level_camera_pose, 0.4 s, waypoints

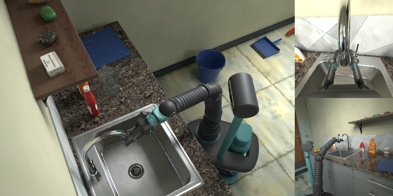R -127 1072 531, -80 17 -57, -58 0 81, 22. Camera 2213, -3 82 58, 100 3 0
R468768383420517443442500581022

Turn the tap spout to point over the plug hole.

R469768382420517442441500581057
